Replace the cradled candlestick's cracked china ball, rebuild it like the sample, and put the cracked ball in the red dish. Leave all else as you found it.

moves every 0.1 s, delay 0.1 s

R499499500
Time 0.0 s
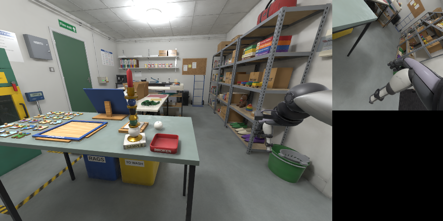C517 R584558339500600500530500595081t513490603i518589604m503590605r489590602e561528246 E517517

R499498500
R499494500e500495500
R499488500e500488500
R499481500e500481499
R499475499e500476500
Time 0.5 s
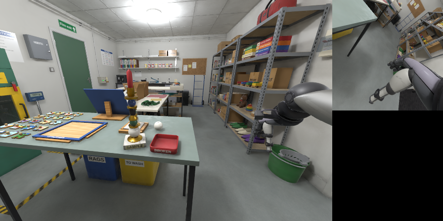C517 R584558339500600500530500595081t513490603i518589604m503590605r489590602e561528246 E517517

R499469499e499474501
R499466499e499473501
R499467500e500473501
R499470500e500472501
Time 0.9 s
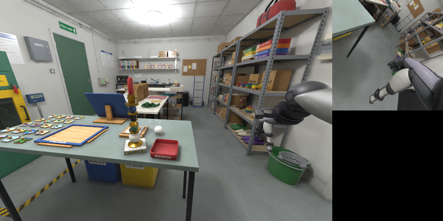C517 R584557339500600500530500595081t513490603i518589604m503590605r489590602e561527246 E517517

R499471500e500472500
R499471500e500472500
R499471500e500472500
R499471500e500472500
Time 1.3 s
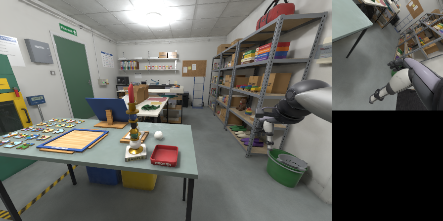C517 R584557339500600500530500595081t513490603i518589604m503590605r489590602e561527246 E517517

R499472500e500472499
R499471500e500472500
R499471500e500472500
R499470499e500472500
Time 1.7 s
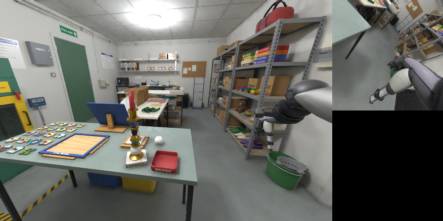C517 R584557339500600500530500595081t513490603i518589604m503590605r489590602e561528246 E517517

R498472499e500472499
R498473499e500472499
R498473500e500472500
R499472500e500472500
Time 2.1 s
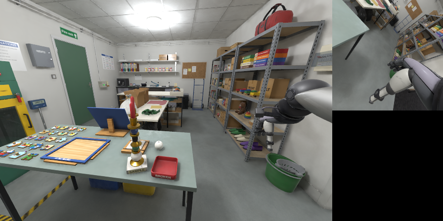C517 R584557339500600500530500595081t513490603i518589604m503590605r489590602e561527246 E517517

R499472500e500472500
R499472500e500472500
R499473500e500472499
R499476500e501471498
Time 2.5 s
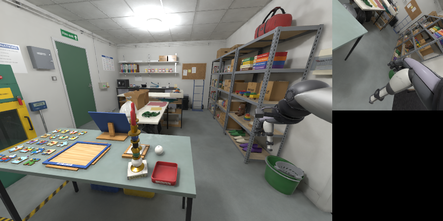C517 R584557339500600500530500595081t513490603i518589604m503590605r489590602e561527246 E517517

R499482500e501477498
Re501485499
hold
R499497499
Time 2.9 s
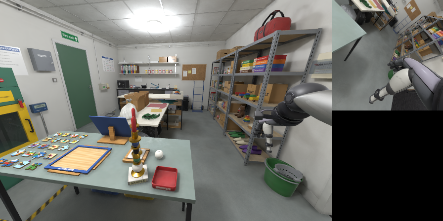C517 R584559339500600500530500595081t513490603i518589604m503590605r489590602e561528246 E517517

hold
hold
hold
hold
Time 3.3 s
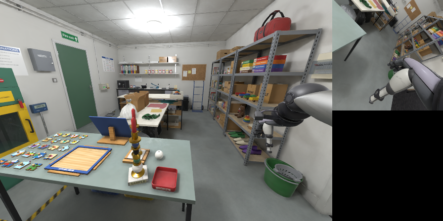C517 R584559339500600500530500595081t513490603i518589604m503590605r489590602e561528245 E517517

hold
R498495500e500496500
R498490500e500491500
R499483500e500484500
R499476500e499478501
R499470500e499474501
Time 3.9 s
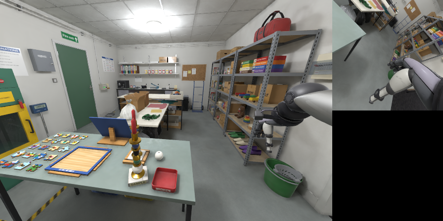C517 R584558339500600500530500595081t513490603i518589604m503590605r489590602e561528246 E517517

R498466500e499472501
R498466500e500472501
R499467500e500472501
R499469500e500472500
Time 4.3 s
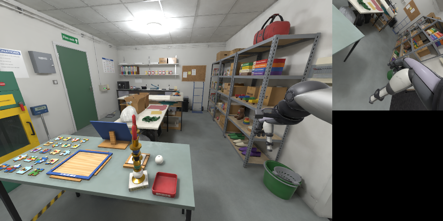C517 R584557339500600500530500595081t513490603i518589604m503590605r489590602e561528246 E517517

R499470499e500471500
R498470499e500471500
R498471499e500471499
R499471500e500471500
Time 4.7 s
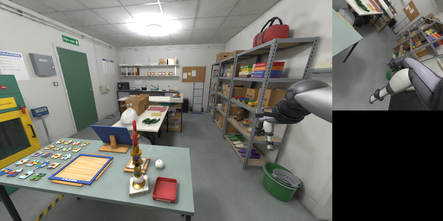C517 R584557339500600500530500595081t513490603i518589604m503590605r489590602e561527246 E517517

R499471500e500471500
R499470500e500471500
R498470500e500471500
R498470500e500471500
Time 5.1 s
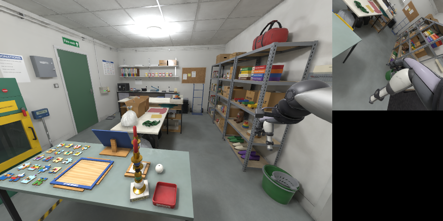C517 R584557339500600500530500595081t513490603i518589604m503590605r489590602e561527246 E517517

R499470499e500471500
R499471499e500471500
R499471499e500471500
R498471500e500471500
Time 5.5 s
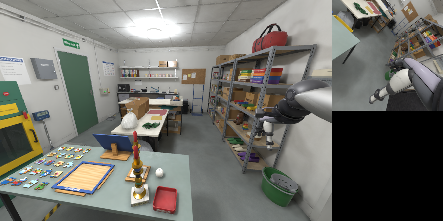C517 R584557339500600500530500595081t513490603i518589604m503590605r489590602e561527246 E517517

R498471500e500471500
R498473500e500471499
R499478500e501472498
R499484500e501479498
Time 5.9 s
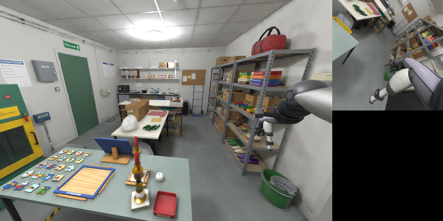C517 R584557339500600500530500595081t513490603i518589604m503590605r489590602e561527246 E517517

hold
hold
hold
hold
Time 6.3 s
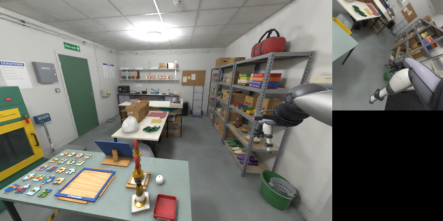C517 R584559339500600500530500595081t513490603i518589604m503590605r489590602e561529246 E517517

B501500501
B506503505
B514508511
B523514519
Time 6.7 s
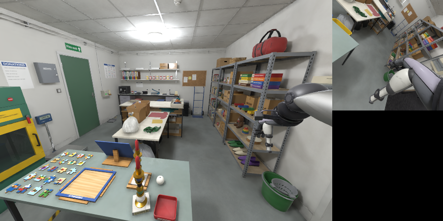C517 R584558340500600501530500595081t513490603i518589604m503590605r489590602e561529247 E517517

B532519527
B540524533
B547528538
B552531543
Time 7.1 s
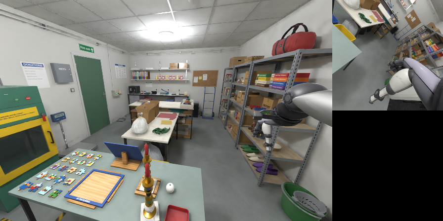C517 R584558340500600500530500595081t513490603i518589604m503590605r489590602e561529246 E517517

B555534546
B557535548
B557535548
B556534547
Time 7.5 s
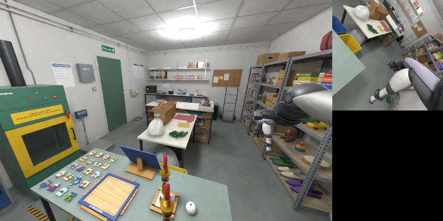C517 R584559339500600500530500595081t513490603i518589604m503590605r489590602e561528245 E517517

B553533545
B549530541
R498498497 B543526536
B536521530
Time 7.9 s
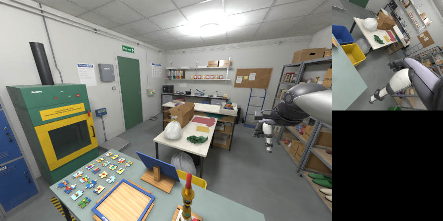C517 R584559339500600500530500595081t513490603i518589604m503590605r489590602e561528244 E517517

B528517524
B519511516
B510506508
hold
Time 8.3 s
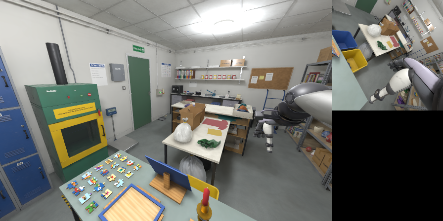C517 R584559339500600500530500595081t513490603i518589604m503590605r489590602e562528244 E517517

hold
hold
hold
hold
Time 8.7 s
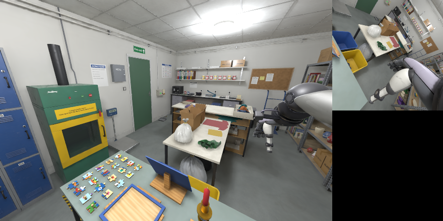C517 R584558339500600500530500595081t513490603i518589604m503590605r489590602e561529246 E517517

hold
hold
hold
E494510
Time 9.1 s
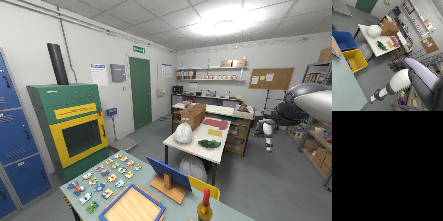C517 R584558339500600500530500595081t513490603i518589604m503590605r489590602e561529246 E517517

E480535
E461569
E445599
E435616
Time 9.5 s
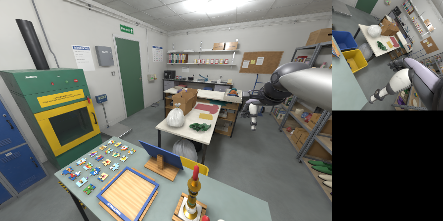C530 R569553350500600500517500598081t513490603i518589604m503590605r489590602e558523254 E510530

E437614
E448593
E467558
hold
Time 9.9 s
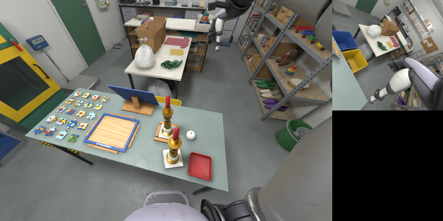C555 R537543367500600500493500600081t513490603i518589604m503590605r489590602e550514272 E496555

hold
hold
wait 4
Ri499500500m500494500r500499500
Ri497500500m500472495r500483501
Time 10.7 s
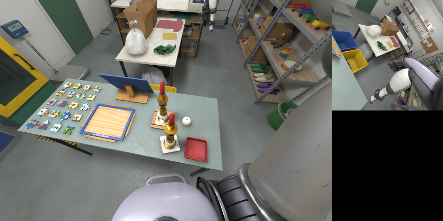C557 R534543369500600500491500600081t513490603i518589604m503590605r489590602e549513273 E495557

Ri496500500m501453477r501456489
Ri496500500m502456463r502446464
Rm502474466r502462455
Rr501486464
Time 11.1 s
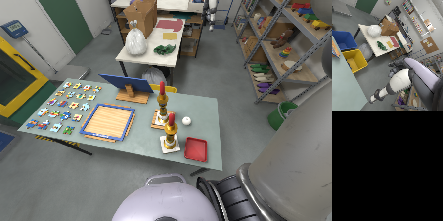C557 R534543369500600500491500600062t513490603i514589604m504541578r491539582e549513273 E495557

Rm500498493r501499484
Rm500499495r500500495
R498500499t500504501i500496501m500500496r500500498
R495505497500497502500t500512501i500488501
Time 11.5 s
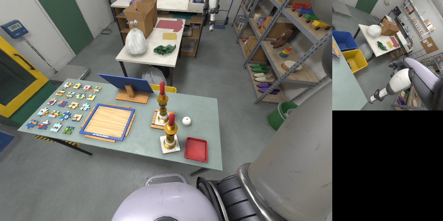C557 R534543369500600500491500600060t513489603i513587604m505537564r492534556e549513273 E495557

R490512494499494504500i500488501
R482525489498488509500t500513500i500491499
R475537484498482513500t500511500i500492499
R468547480496477517500t500508500i500495500
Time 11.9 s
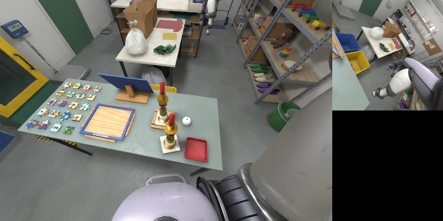C557 R531548367494600498483501599039t513503604i513574605m505537563r491534556e554513272 E495557

R464552477495474518500t501525497i501477497m500500498r500500498
R462555477493473519500t500505500i500494500m500500499r501500500
R461557477491472518500t501522495i502478495m500500498r500500498
R460557478490472518500t499490501i499510501m500500501r500500501
